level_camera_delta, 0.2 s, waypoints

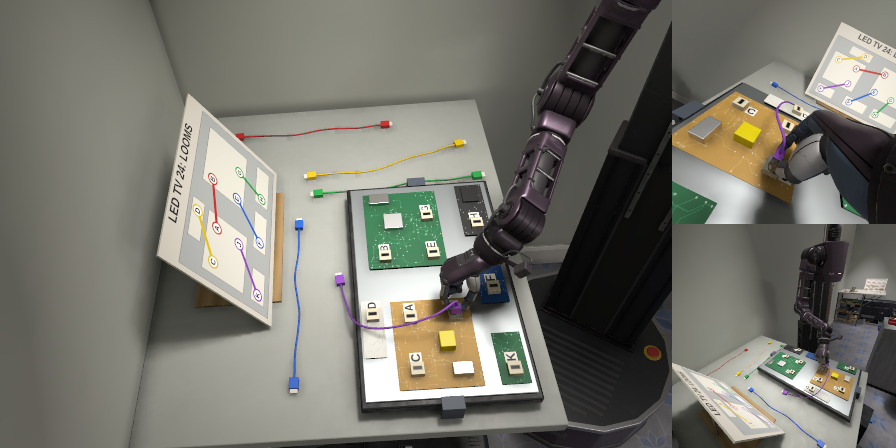R 165 955 564, -2 95 -31, -100 -1 1, 5, tips 15 27 104, 14 52 105, 5 38 52, -9 36 47, -18 35 42. Base. Camera 1040, -5 78 63, 100 6 0

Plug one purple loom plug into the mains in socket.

R500502501504500500495t500516494i502484494m500500500r500500500l501499501 B500500500
